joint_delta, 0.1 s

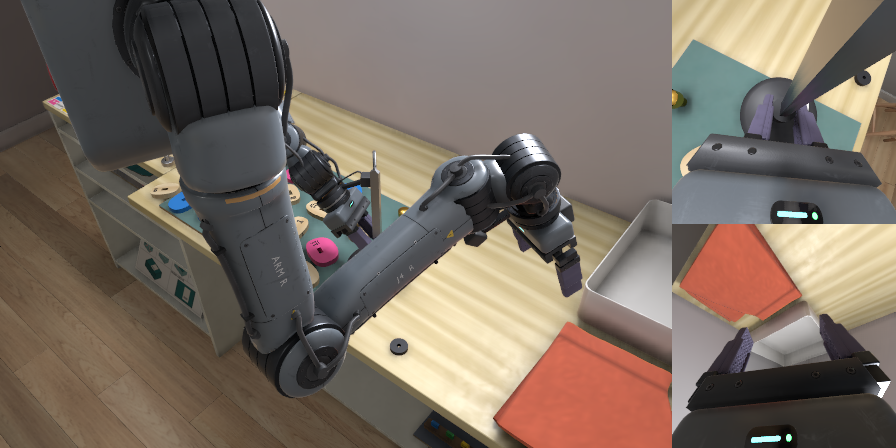R joints -2 6 -15 113 28 -90 -12, 469 -215 286, 34 0 -94, 0 100 0, 94. L joints 33 45 -107 91 15 -17 -127, 344 135 79, 45 -48 -75, -73 -69 0, 31. Torso joints 746. Base. Camera -22 -716 948, 24 72 -65, 93 -37 -7

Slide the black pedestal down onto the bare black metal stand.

R500500500500500500500500 L500500500500498499501515 B500500500
